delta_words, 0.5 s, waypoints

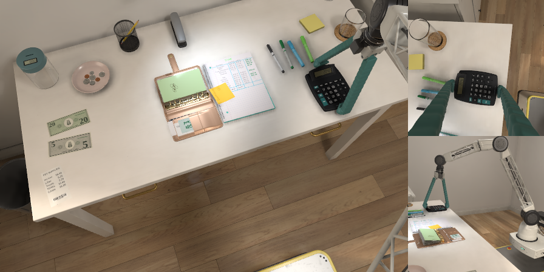R 464 1054 661, -4 99 10, 32 10 -94, 177. Camera 1081, -1 92 40, 100 1 0

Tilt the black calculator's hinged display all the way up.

R right 1 up 2 near 2 tipaway 1 close 8
